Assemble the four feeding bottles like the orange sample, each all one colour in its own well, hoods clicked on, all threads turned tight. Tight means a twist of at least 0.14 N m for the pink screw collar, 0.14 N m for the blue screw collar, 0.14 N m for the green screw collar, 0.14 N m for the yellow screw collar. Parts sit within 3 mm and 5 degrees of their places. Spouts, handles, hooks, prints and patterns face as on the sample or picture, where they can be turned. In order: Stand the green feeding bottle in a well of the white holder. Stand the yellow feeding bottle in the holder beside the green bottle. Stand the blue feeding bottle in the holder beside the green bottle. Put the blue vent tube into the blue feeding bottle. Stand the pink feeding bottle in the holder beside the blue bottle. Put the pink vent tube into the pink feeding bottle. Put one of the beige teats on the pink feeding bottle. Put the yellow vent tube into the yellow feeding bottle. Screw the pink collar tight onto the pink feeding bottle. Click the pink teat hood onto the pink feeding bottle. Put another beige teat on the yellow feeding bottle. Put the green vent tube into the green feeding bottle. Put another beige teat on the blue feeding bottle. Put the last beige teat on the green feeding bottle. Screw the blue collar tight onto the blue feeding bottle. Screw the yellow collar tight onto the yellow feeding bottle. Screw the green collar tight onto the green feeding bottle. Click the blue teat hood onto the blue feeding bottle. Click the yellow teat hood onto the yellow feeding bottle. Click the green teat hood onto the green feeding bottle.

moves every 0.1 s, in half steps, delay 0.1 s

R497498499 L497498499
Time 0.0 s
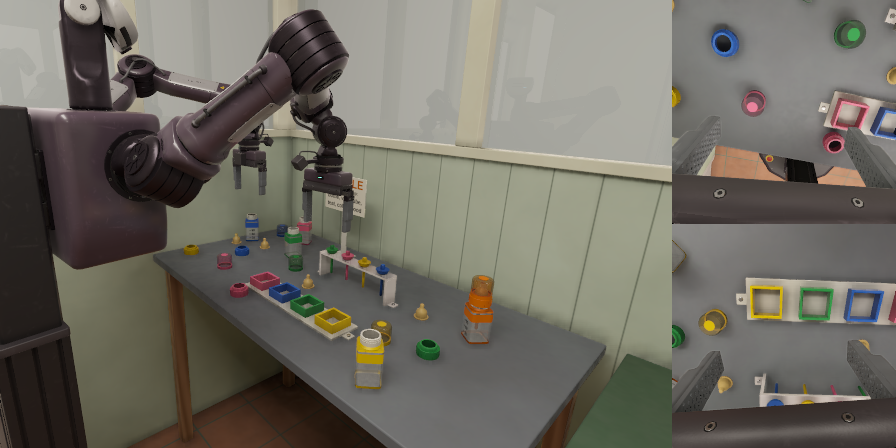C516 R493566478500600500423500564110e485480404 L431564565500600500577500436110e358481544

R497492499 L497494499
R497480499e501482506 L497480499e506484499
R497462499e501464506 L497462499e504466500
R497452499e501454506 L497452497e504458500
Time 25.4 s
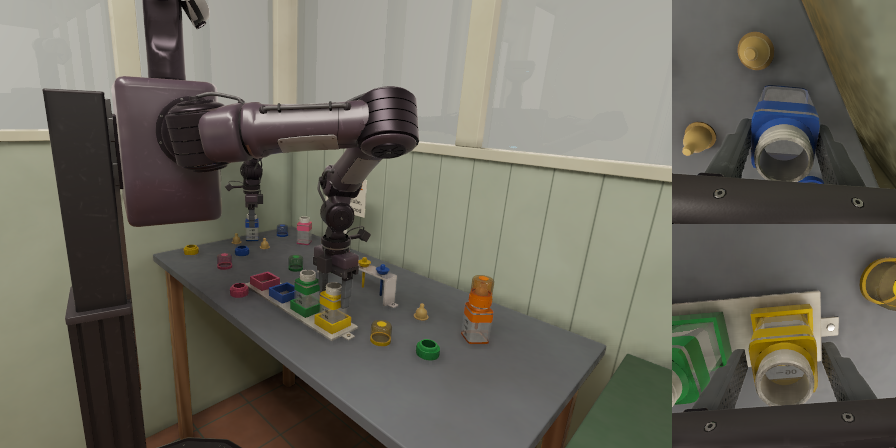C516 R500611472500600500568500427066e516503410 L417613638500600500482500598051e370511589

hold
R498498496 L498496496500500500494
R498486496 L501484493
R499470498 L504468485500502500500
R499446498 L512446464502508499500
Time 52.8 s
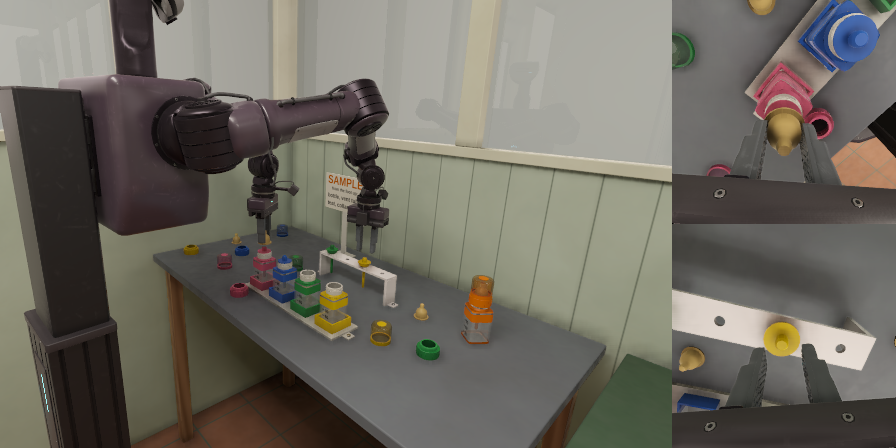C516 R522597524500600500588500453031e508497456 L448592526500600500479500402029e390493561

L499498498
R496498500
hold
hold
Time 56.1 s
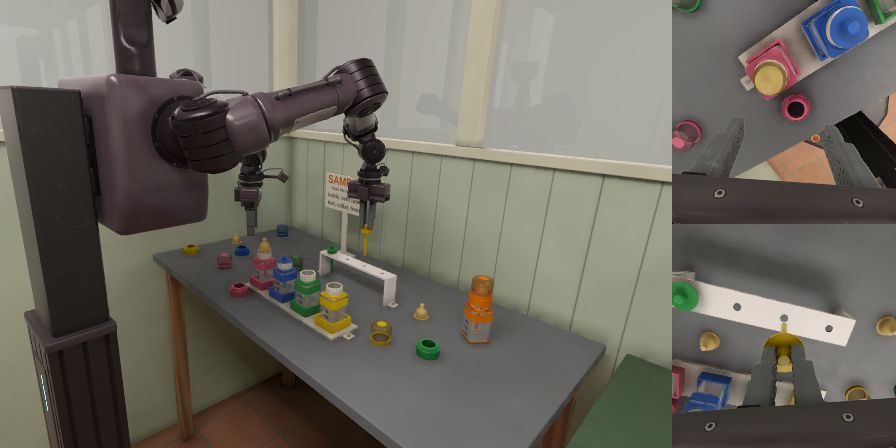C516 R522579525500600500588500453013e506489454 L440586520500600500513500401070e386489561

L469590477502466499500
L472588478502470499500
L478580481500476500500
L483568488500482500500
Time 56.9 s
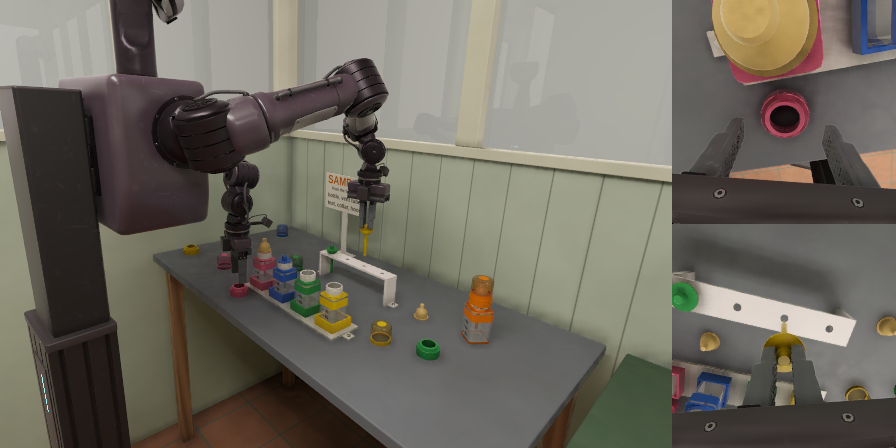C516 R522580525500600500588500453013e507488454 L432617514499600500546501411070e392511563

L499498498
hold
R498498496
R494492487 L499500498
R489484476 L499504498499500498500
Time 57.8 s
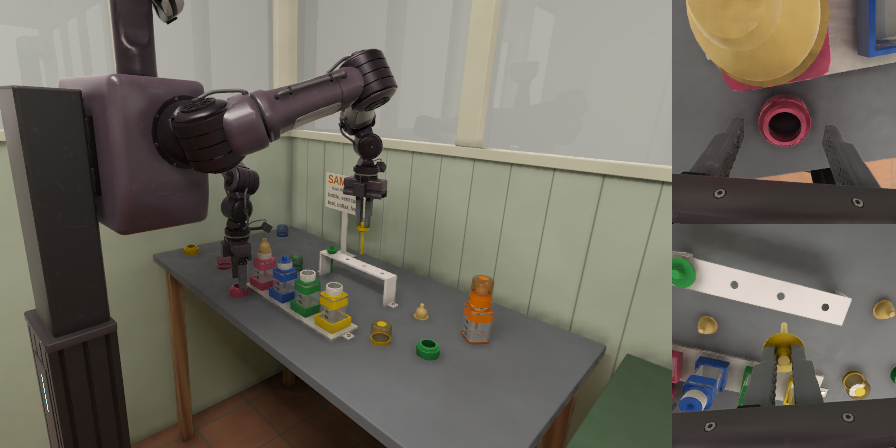C516 R518575516500600500588500453013e510485443 L432622514500600500546500411070e392515563

R456490399 L499524498e501520497
R456496399 L499516498500500500474e503514497
R456500399e507502415 L497508499
R457502401e498494419
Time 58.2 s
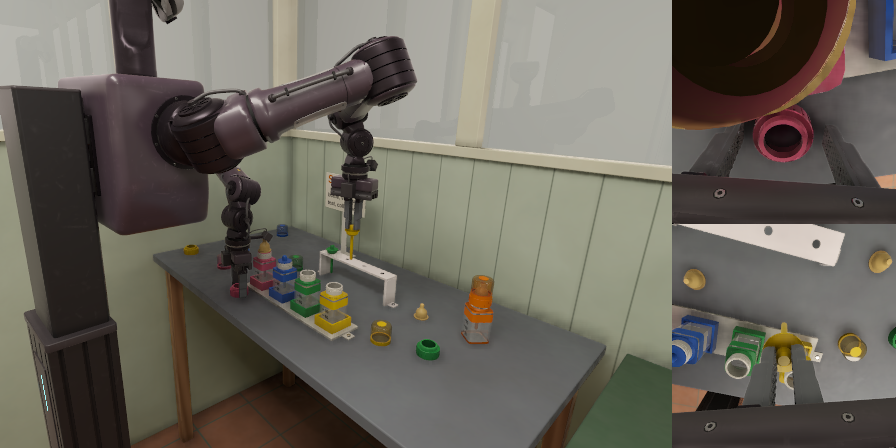C516 R509572494500600501588500453013e515483422 L432627513500600500546500411070e391520562

R460508413e495498432 L498500501
R467516429
R477518451
R487514471
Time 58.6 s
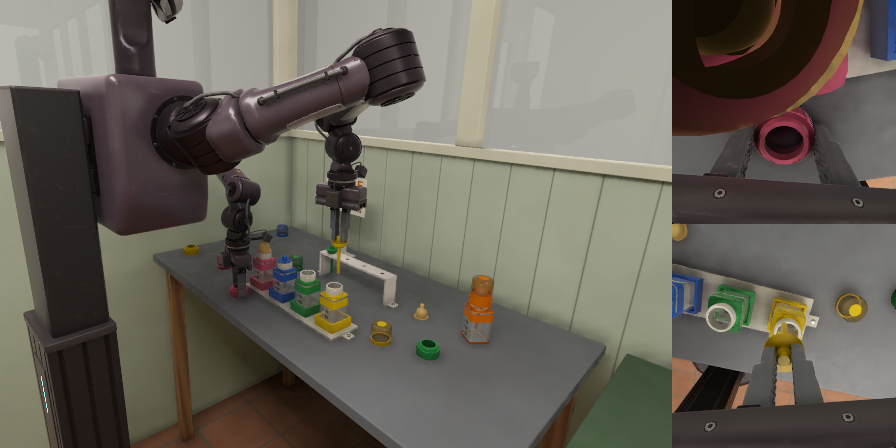C516 R501574475500600501588500453013e514484405 L432628513500600500546500411049e391521562

R492506488 L498500501500500500492
R497502497 L498498501
L497486499
R497498499 L497468499
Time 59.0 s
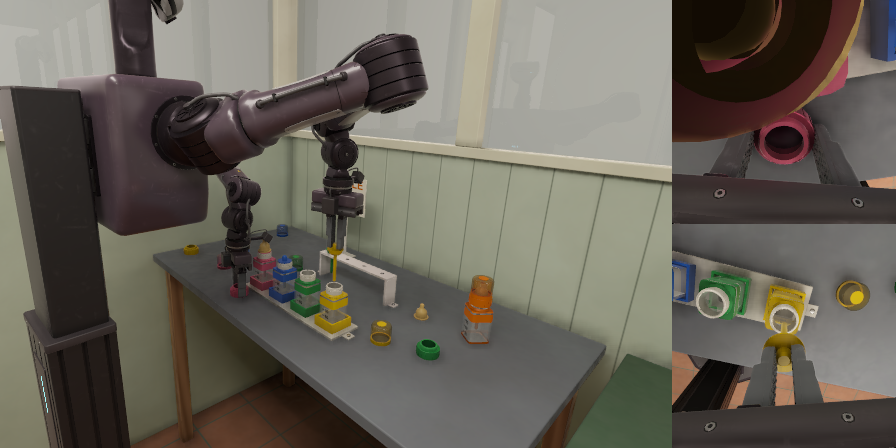C516 R499576471500600500588500453013e514486402 L432628514500600500546500411049e391521562

L497442499
L497418499
L501402502500498500500e489440505
L507392506e486430504
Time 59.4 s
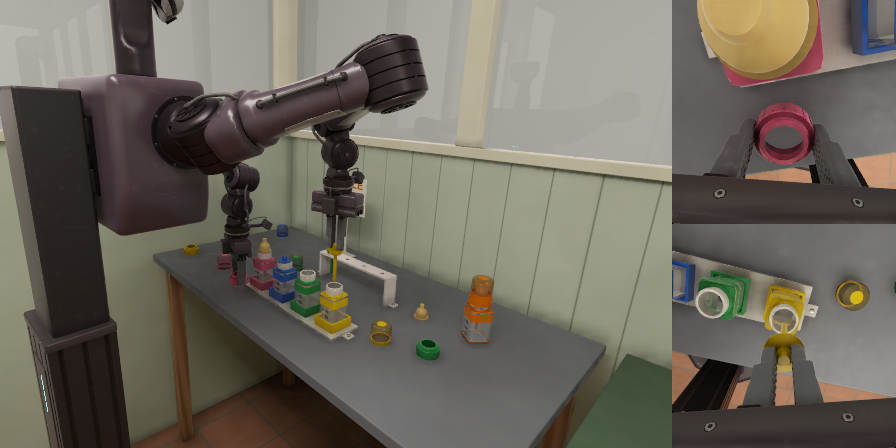C516 R499576471500600500588500453013e514486402 L432616513500600500546500411049e389514564

L515390513500498500500e488424497
L522392519501496502500e488410492
L528396522500494500500e489400481
L533408524500494500500e489422481
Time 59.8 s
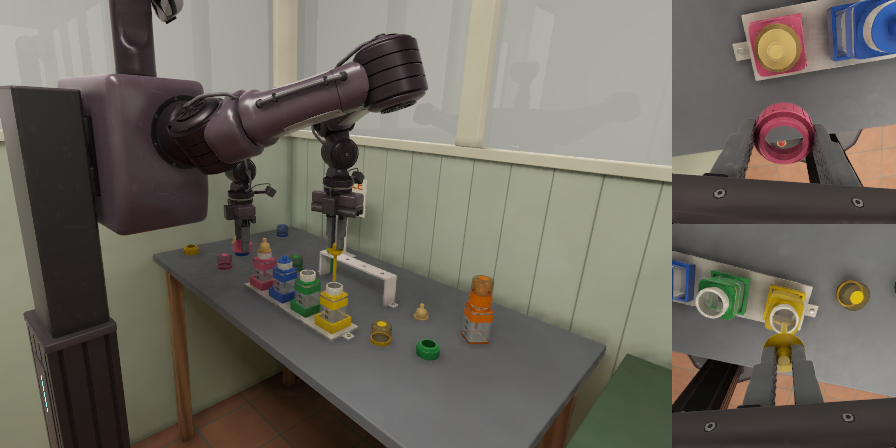C516 R499576471500600500588500453013e515486402 L436592516500600500548500412049e386496563

L537436527500492500500e498458486
L535470528500492500500
L530514528500494500500
L526544523500496500500
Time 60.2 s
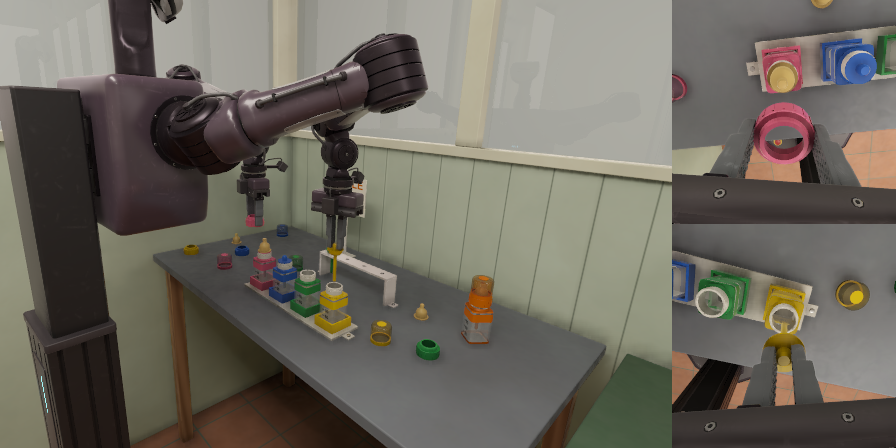C516 R499576471500600500588500453013e514486402 L444577522500600500553500415049e385485560

L518546516
L509532509500498500500
L502516504
hold
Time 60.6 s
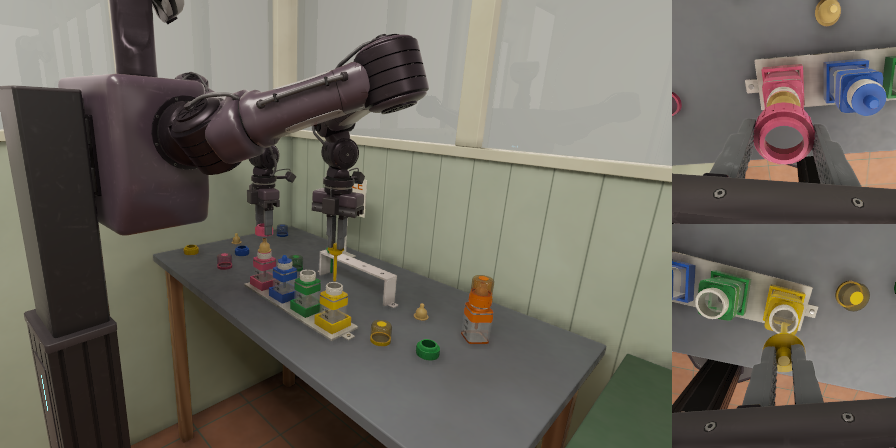C516 R499576471500600500588500453013e514486402 L449586526499600500555500416049e389490560

hold
hold
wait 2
R496498500
L496498500
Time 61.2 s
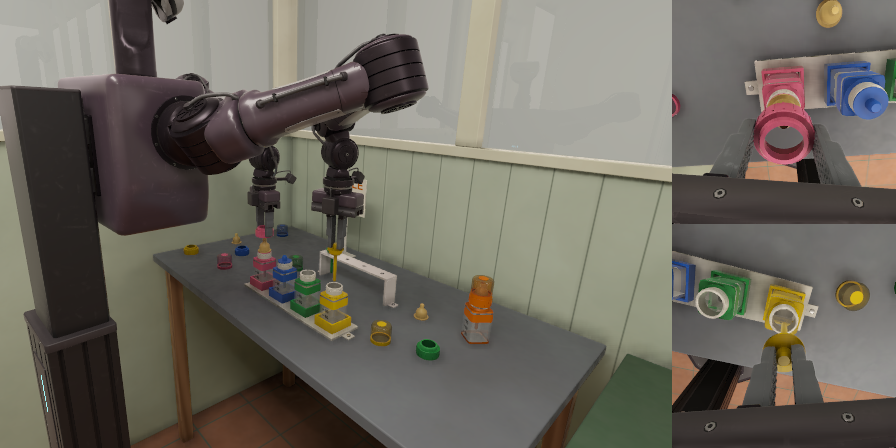C516 R499576471500600500588500453013e514486402 L449587526499600500555500416049e389491560

hold
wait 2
R498514501 L498512501
R498532501 L498526501
R498550501 L497534499
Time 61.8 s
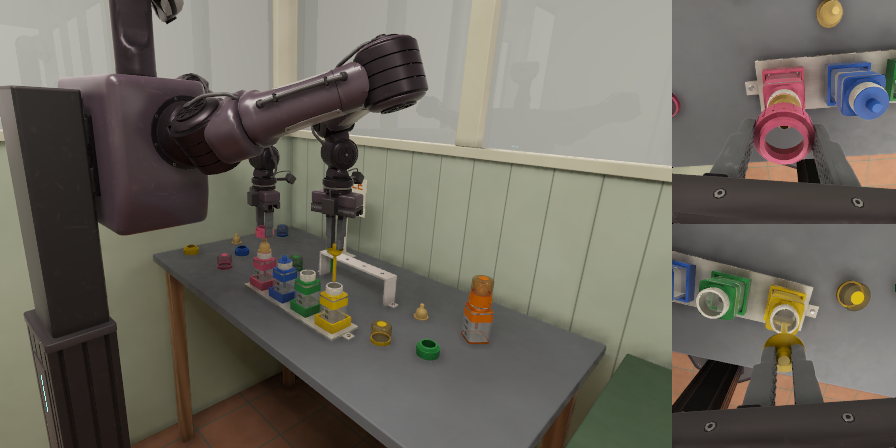C516 R499577471500600500588500453013e515486402 L448588526499600500555500416049e389491561

R496560502 L497536499
R496560500501500497500 L497534499e509514500
R497556499 L497528499e510508498
R497544499e509530516 L497522499
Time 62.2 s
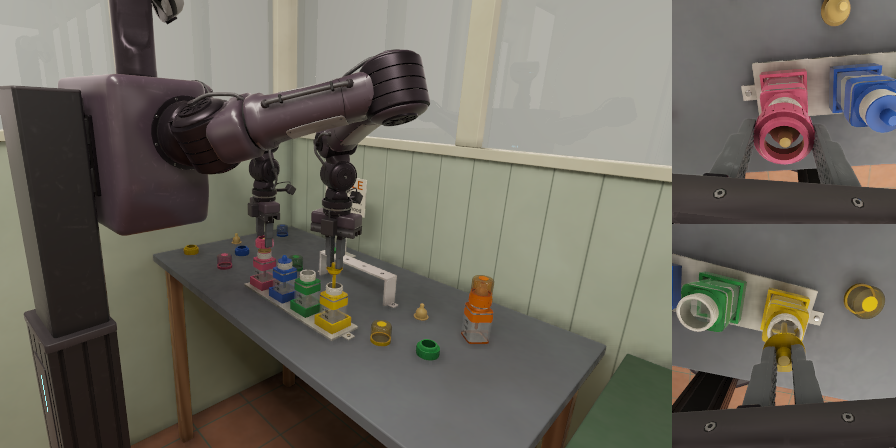C516 R499590471500600500588500453013e517491406 L448596526499600500555500416049e391495561

R497532497e508528507 L496518500
R497522499e505520506 L497514499499500498500
R497514499500500500515e503516507 L498512501499504498500
R497506499 L498506501500524500500
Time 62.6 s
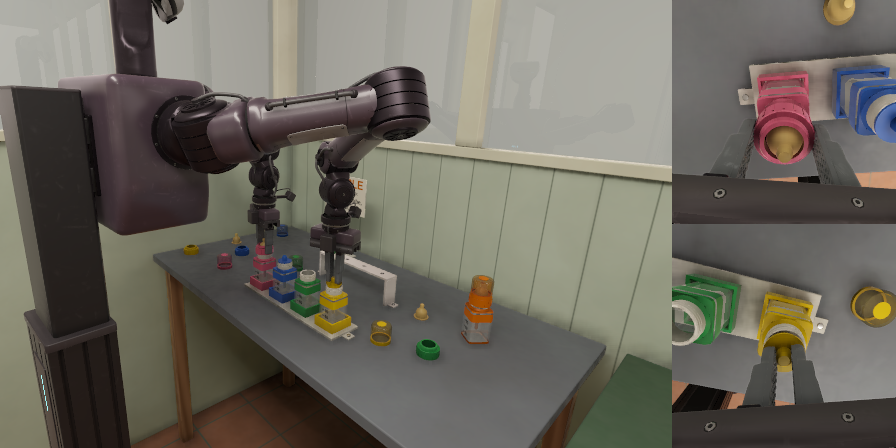C516 R499598471501600500588500452013e518496408 L448600526500600500555500416049e392497561

L498506501502550499500
R498500501 L498506501500578500500
L498506501500600500500e509482491
L497506499500608500500
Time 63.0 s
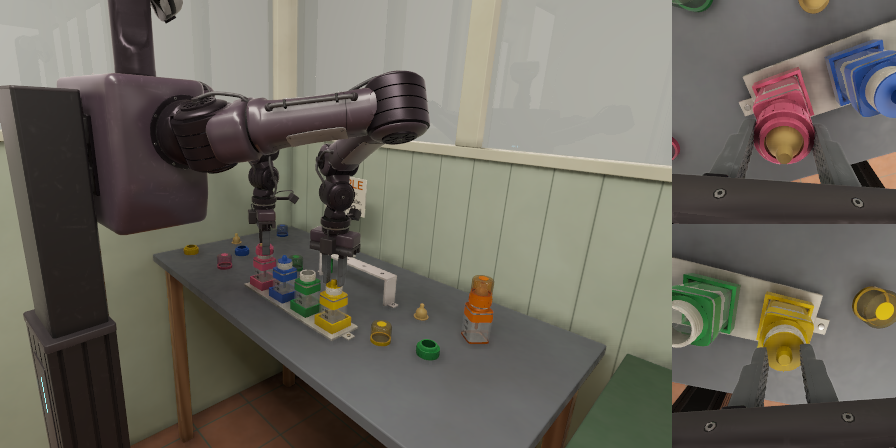C516 R499599471500600500588500453028e519498408 L449600526500600500522500402049e393495560

R498496501 L496506500500610500500e515474484
R498486501 L496506500500610500500
R498470501 L497506499500612500500
R497448499 L497506499500612500500e515476484
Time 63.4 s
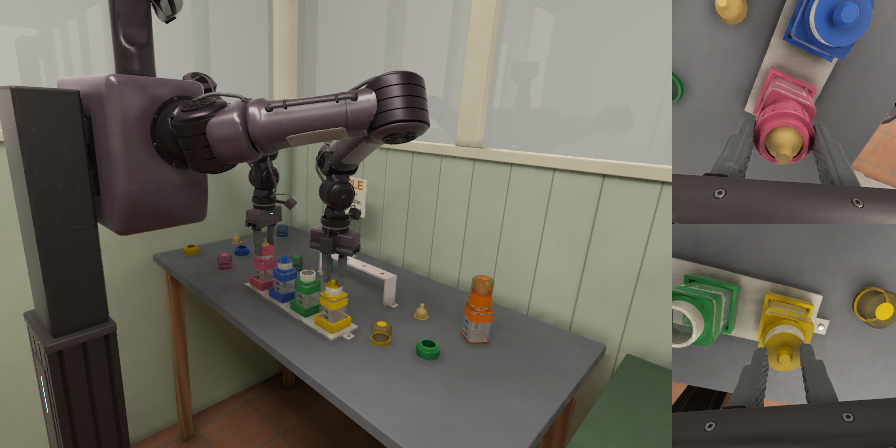C516 R499598471500600500588500453028e519497408 L449601526500600500444500417049e395489557

R497434499 L496506500500610500500
R498444501 L496506500500610500500
R498464501 L496506500500612500500e507496492
R498482501 L496506500500610500500e503506501
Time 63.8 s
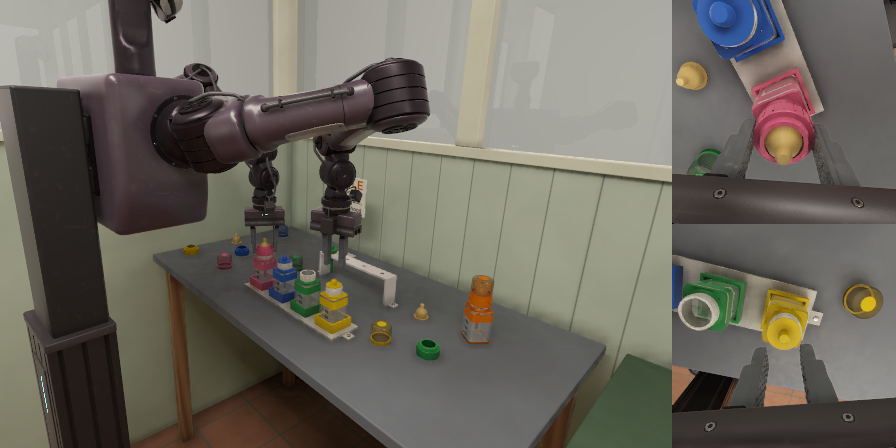C516 R499586471501600500588500453028e517493404 L449601526500600500401500487049e398484554

L496506500500610500500e504504500
L496506500500612500500e504504500
L496506500500610500500e504504498
L496506500500610500500e500512504
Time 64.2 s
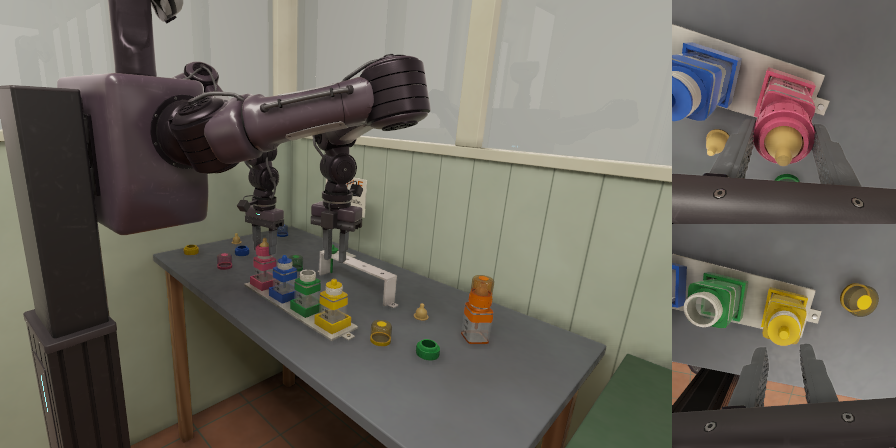C516 R499584471500600500588500453028e517493404 L449601526500600500424500565049e398484554

L496506500500612500500
L496506500500612500500e504506500
L496506500500610500500
L496506500500610500500e504506500
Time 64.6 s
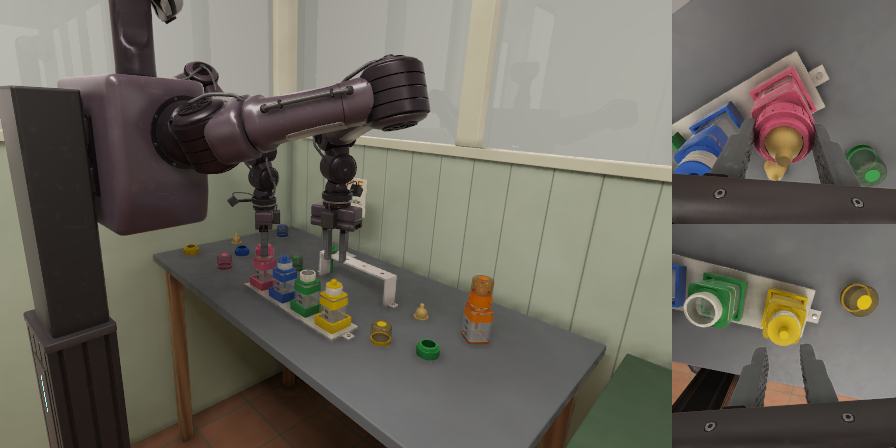C516 R499584471500600500588500453028e517493404 L449601526500600500497500600049e398484554

L496506500500612500500e502510504
L496506500500612500500e502512504
L496506500500610500500
L496506500500610500500e505504497
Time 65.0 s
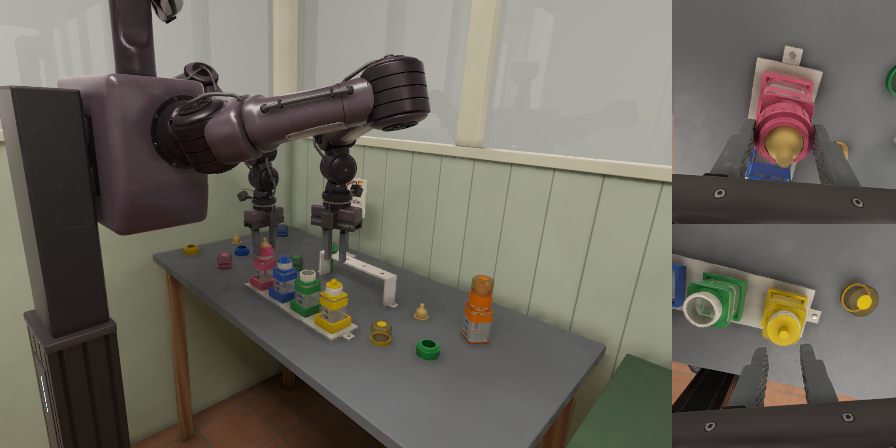C516 R499584471500600500588500453028e517493404 L449601526500600500572500569049e397484554

L496506500500610500500e502512504
L496506500500610500500e502508504
L496506500500608500500
L496506500500588500500
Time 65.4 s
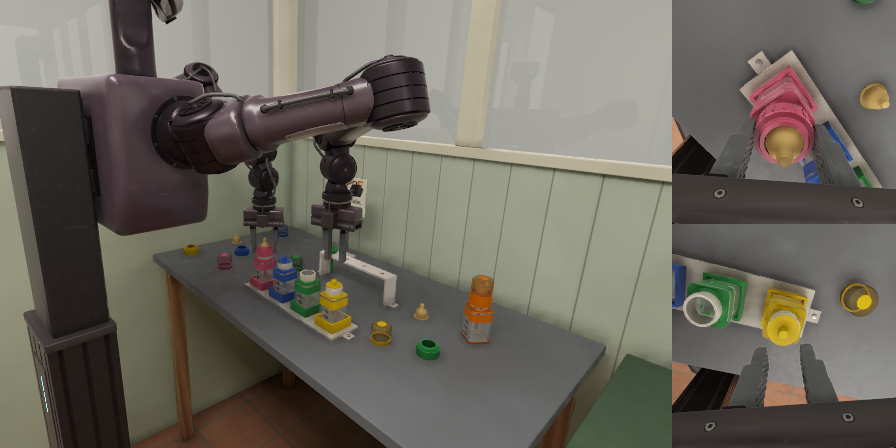C516 R499584471500600500588500453028e517493404 L449601526500600500600500494049e398484554

L496506500500566500512
L496506500500536500500
L496506500500512500500
hold
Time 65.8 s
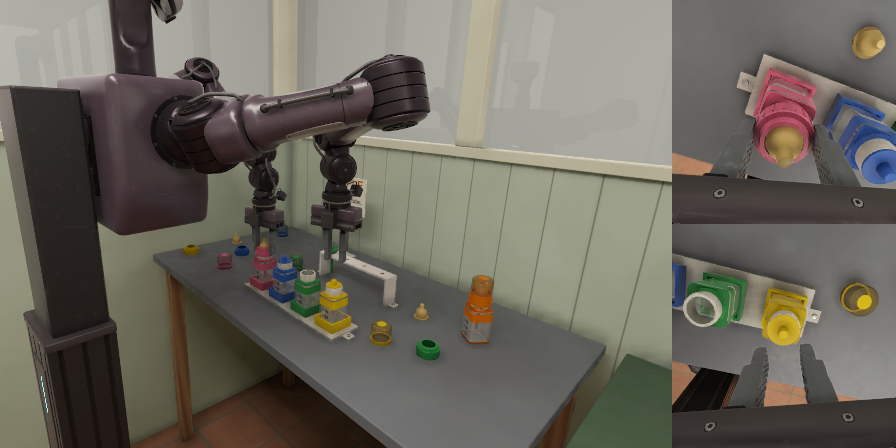C516 R499584471500600500588500453028e517493404 L449601526500600500585500447049e399481552

hold
hold
L497496499500496500500
L497498499500476500500
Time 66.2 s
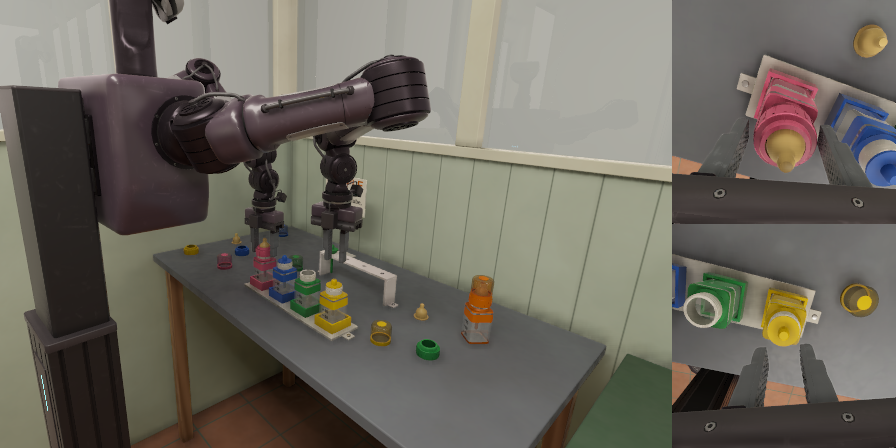C516 R499584471500600500588500453028e517493404 L448602526500600500584500446061e399481552

L498498501500452500500
L498500501500424500500
L497500499500404500500
L496498500502396499500
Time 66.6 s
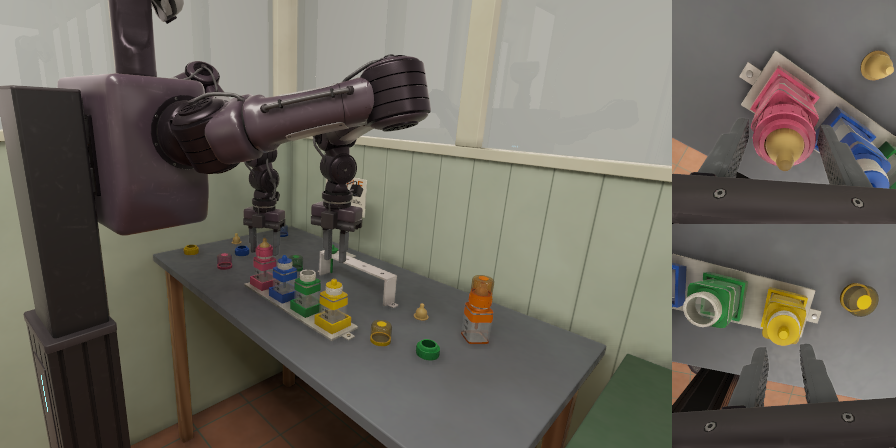C516 R499584471500600500588500453028e517493404 L449602526500600499598500479061e398484554

L497498499502396499500
L497500499500396500500e494524511
L498500501500394500500
L497498499500394500500
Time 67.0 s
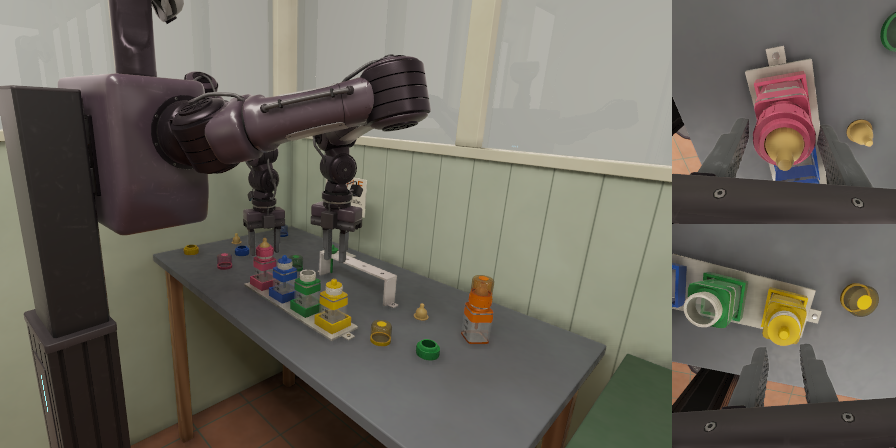C516 R499584471500600500588500453028e517493404 L448602526500600500584500555061e396490557

L497498499500394500500
L498498501500396500500
L498500501502396499500
L497500499502394499500e496520506
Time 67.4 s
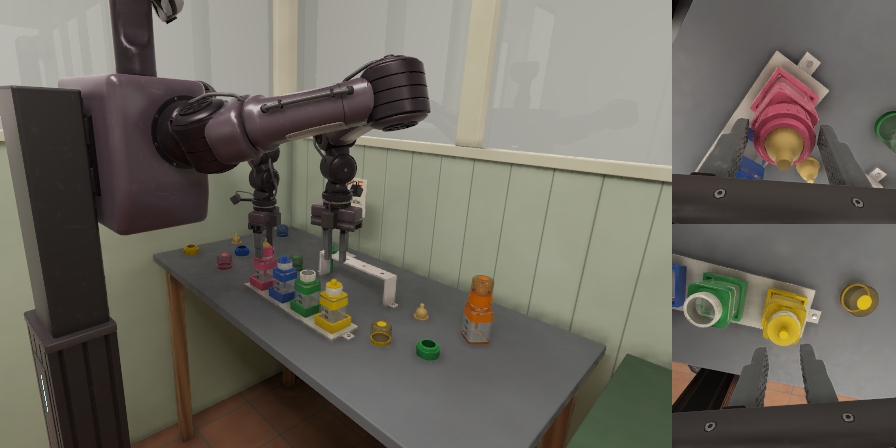C516 R499584471500600500588500453028e517493404 L449602526500600500519500598061e394496560

L497498497500396500500
L497498499500396500500
L498498501500394500500
L496498500500394500500
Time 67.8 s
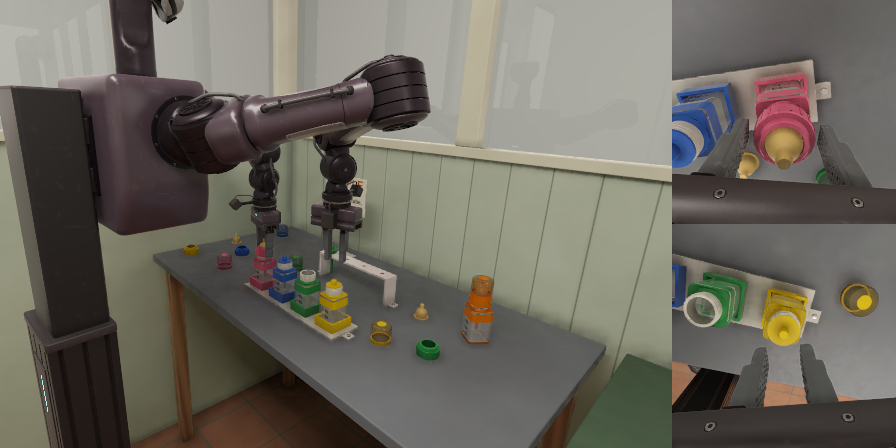C516 R499584471500600500588500453028e517493404 L449602526500600500442500582061e392501562

L497500499502396499500e497512503
L497500499502396499500e504494498
L497498499500398500500
L497498499500414500500e502494499
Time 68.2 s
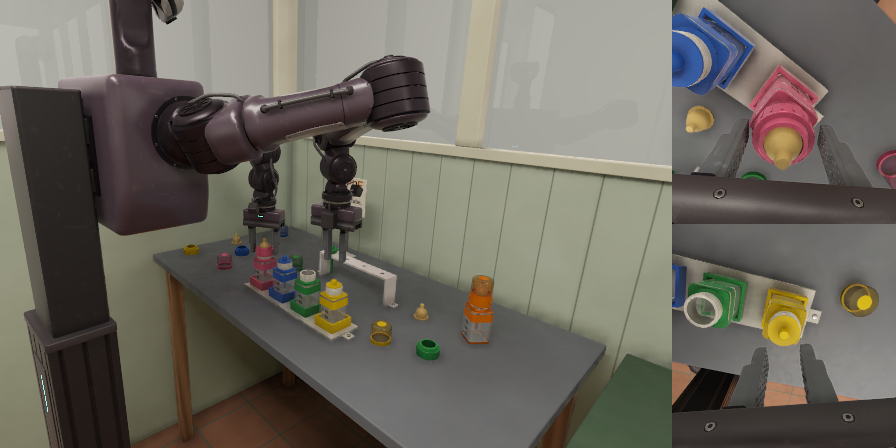C516 R499584471500600500588500453028e517493404 L449602526500600500401500515061e391504562

L497500499500436500484e508482494
L497498499500466500500
hold
hold
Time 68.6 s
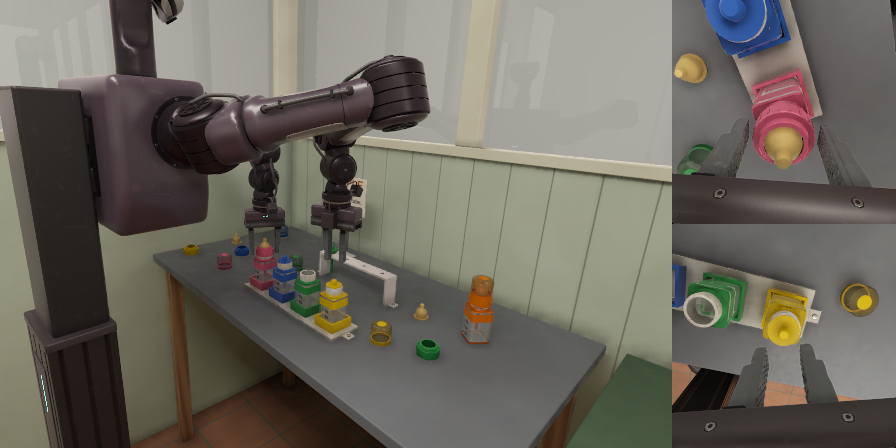C516 R499584471500600500588500453028e517493404 L449602526500600500406500467060e392502562

hold
hold
L498500501500500500492
hold
hold
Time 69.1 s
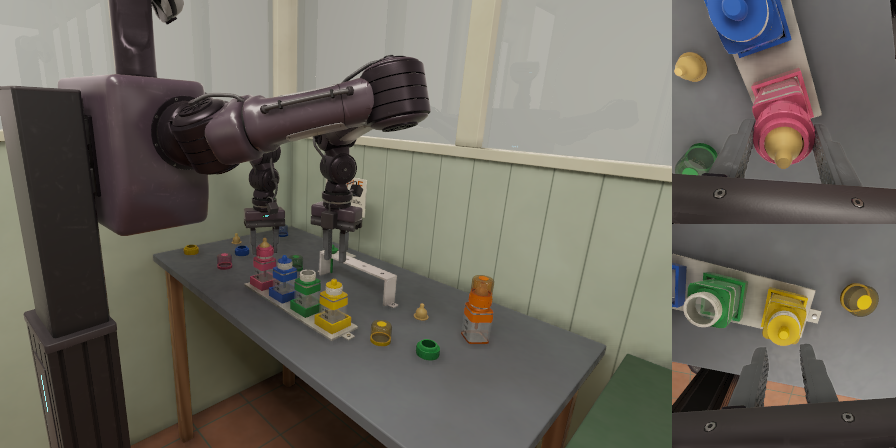C516 R499584471500600500588500453028e517493404 L449602526500600500406500466050e392502562

L497500499500524500500
L497500499500552500500
L496500500500576500500
L496500500500594500500
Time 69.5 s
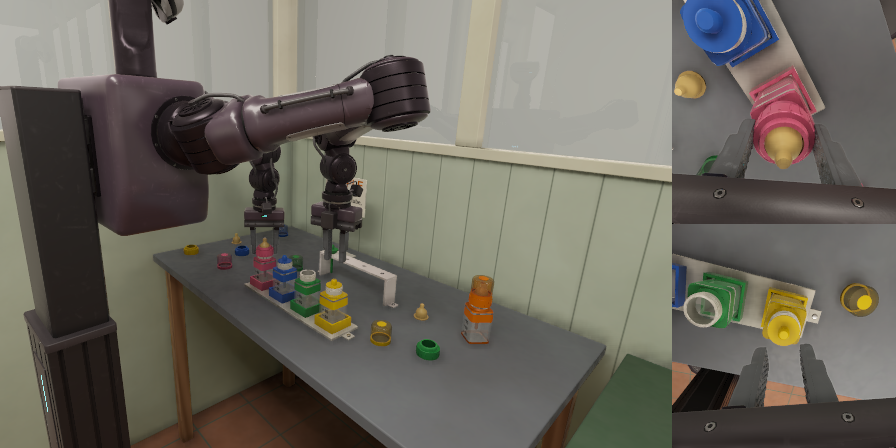C516 R499584471500600500588500453028e517493404 L449602526499600500400499492050e392501562

L497500499500602500500e506476495
L497500499500604500500
L497500499500604500500e512472488
L496500500500602500500
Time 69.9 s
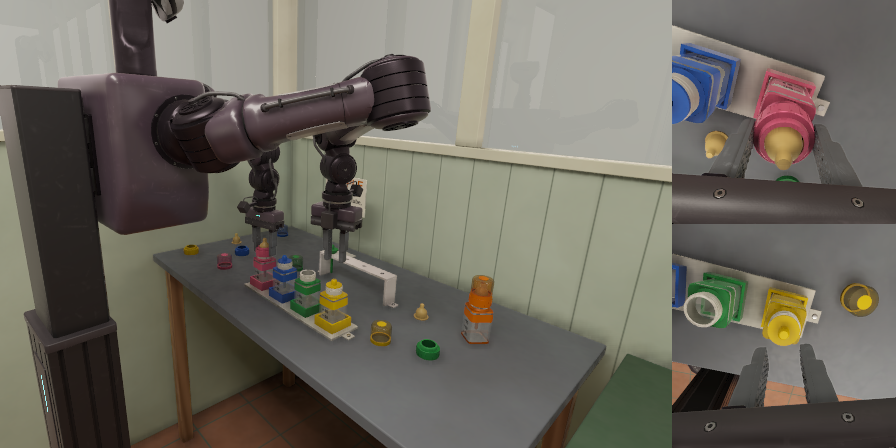C516 R499584471500600500588500453028e517492404 L449602526500600500423499564050e394496560

L496500500500602500500
L496500502500602500500
R496498500 L496500502500602500500e511474486
L497500499500604500500
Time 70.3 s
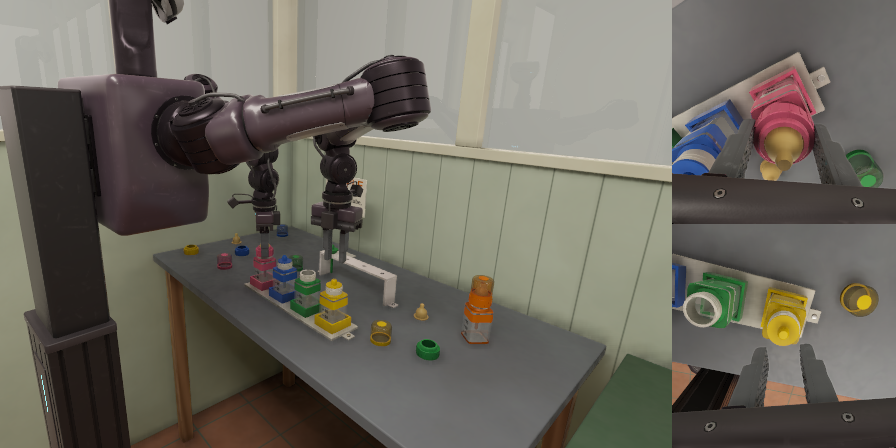C516 R499584471500600500588500453028e517493404 L449602526500600500491500600050e395491558

L497500499500604500500
L497500499500602500500
L496500502500602500500
L496500502500602500500e506494493
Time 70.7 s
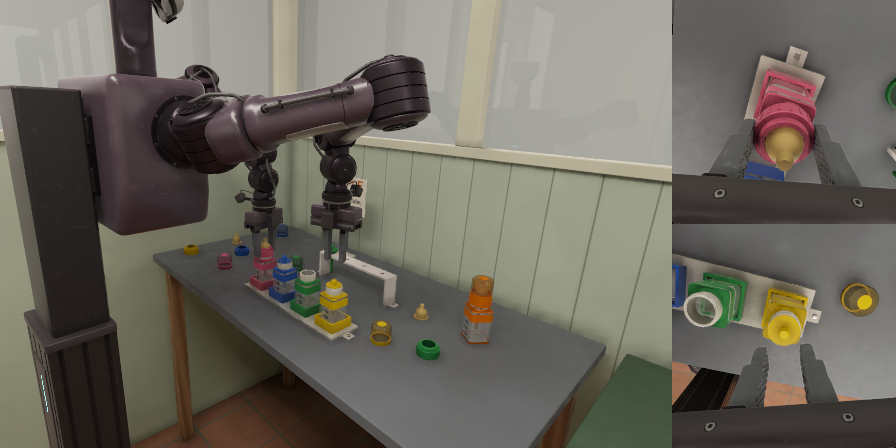C516 R499584471500600500588500453028e517493404 L449602526501600500564500577050e397485555

L496500500500602500500e503506501
L496500500501602502500e504504500
L498500501501592502500
L496500502501576502500
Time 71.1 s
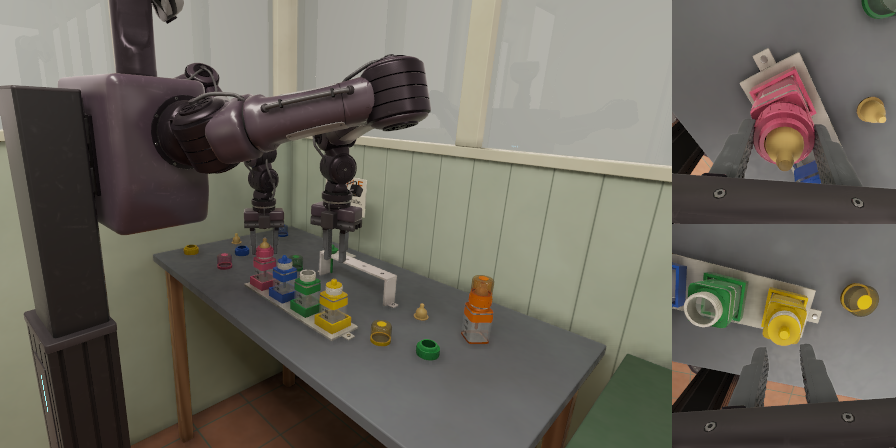C516 R499584471500600500588500453028e517492404 L449602526501600500599500511050e398484554

L496500502500560500500
L496500502500544500500
L497500497500534500500
L497500497500526500500
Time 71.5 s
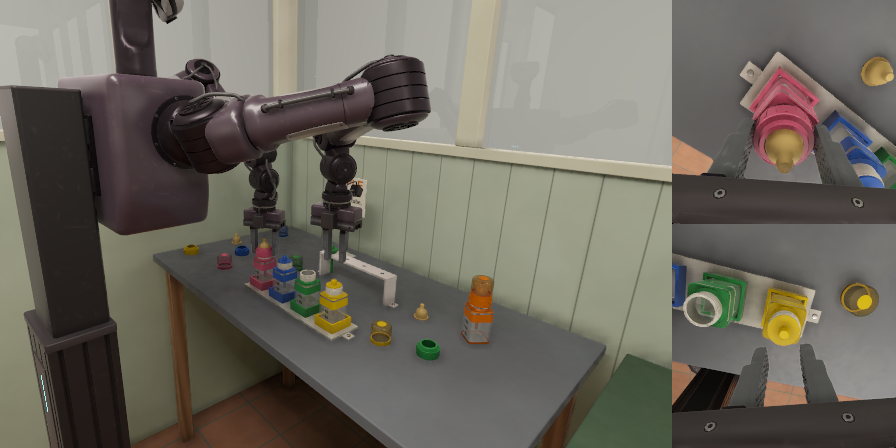C516 R499584471500600500588500453028e517493404 L449602527500600500596500473051e399482552

L495500498500516500500
hold
hold
L496500500500504500513
L496498500
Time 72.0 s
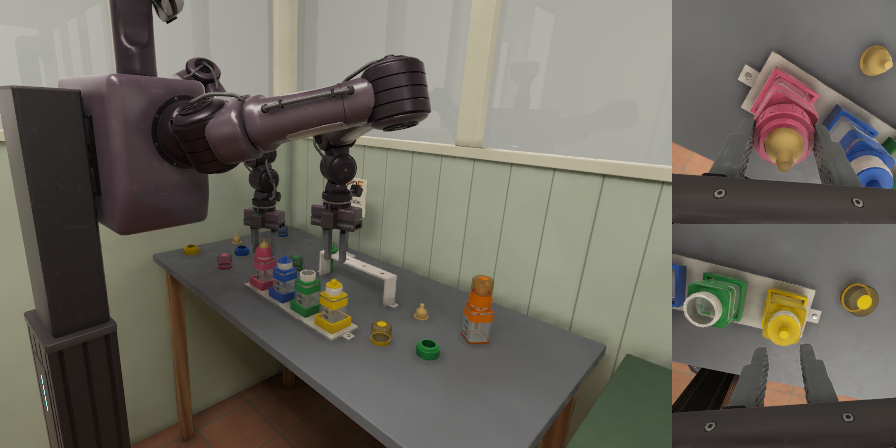C516 R499584471500600500588500453028e517493404 L449602526500600500594500465050e399481552

L496486500
L497470499
L498444501
R496498502 L495422503500498500500
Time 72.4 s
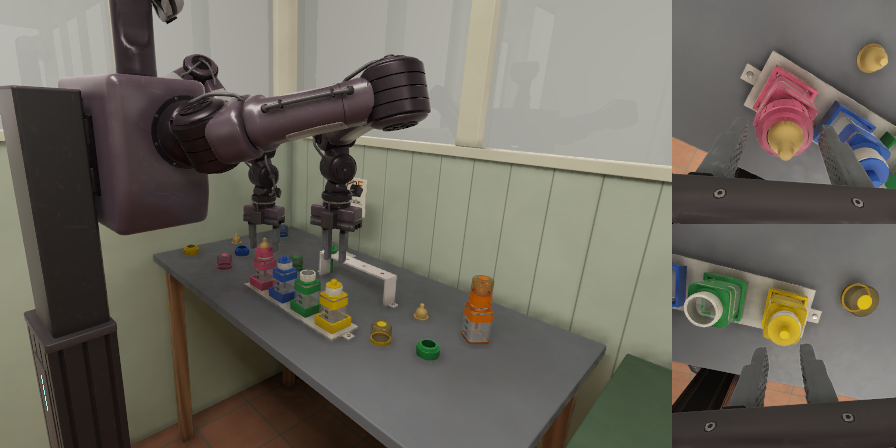C516 R499584471500600500588500453028e517493404 L448598526500600500593500463063e398479551

R494500511 L483422515500490500500
R489502525500500500522 L466438527500484500505
R480512549 L445472547500474500500
R474524573 L427506566500464500500e422518536
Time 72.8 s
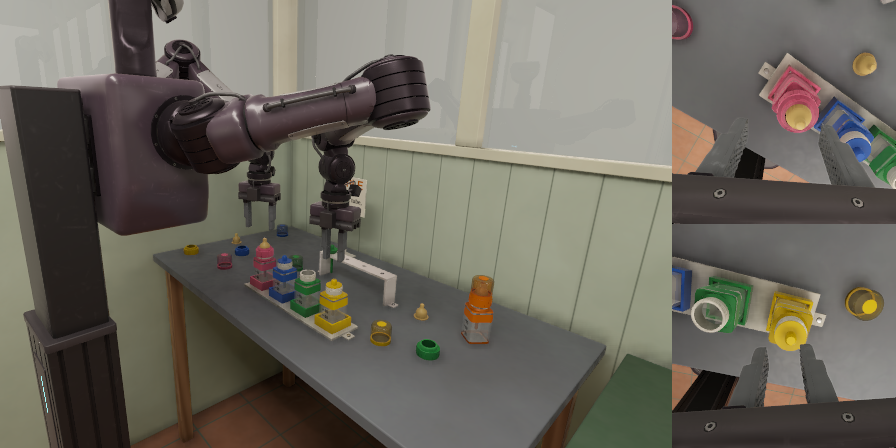C516 R498585475500600500588500453028e517492407 L444583530500600500596500472063e387470551

R470540593 L418540575500458500500e411562556
R464550604 L416562576500458500500e408600562
R463554607 L419576572500458500500e405614552
R464554604 L419580568503460501500e411606532
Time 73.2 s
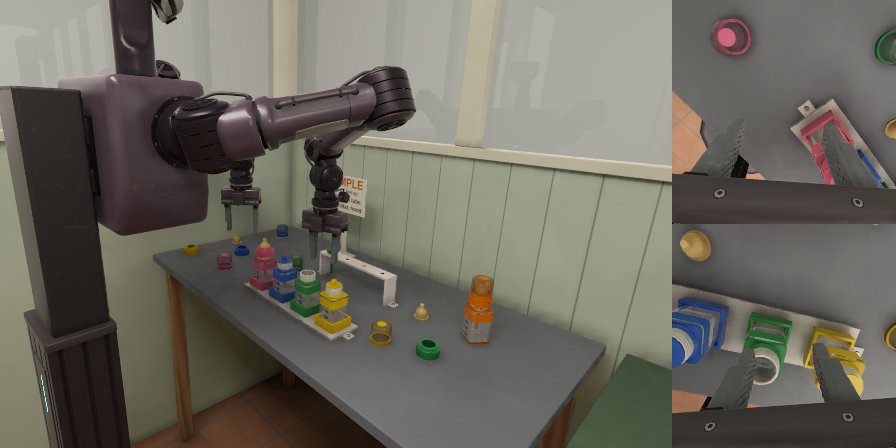C516 R491595496500600499588500453050e517494431 L426593547500600499600500503068e367482562

R465556602 L425580561503462501500e414598515
R465556602 L435572554502466499500e428582502
R469550591 L450554540500476500500
R476544577 L471532524500486500500
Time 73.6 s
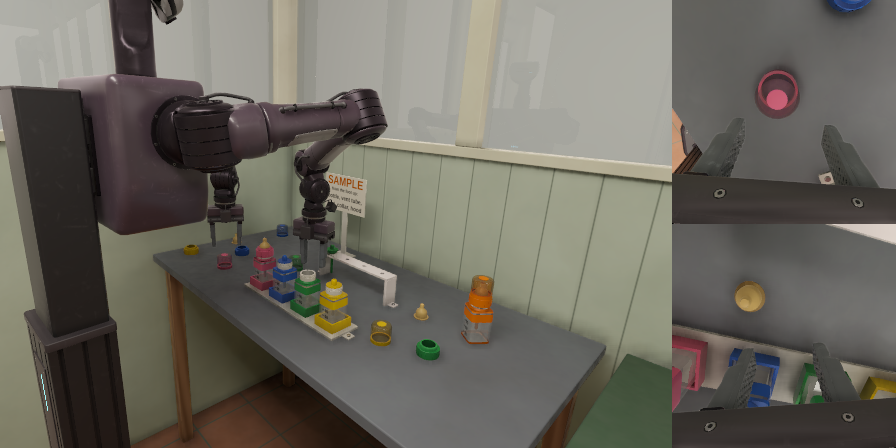C516 R483608520500600499588500453050e508502456 L410610561500600500595500530068e347504566

R487532552 L489514509
R494520529 L500502500503498501500
R498508510
R500500500 L502496495500500500500
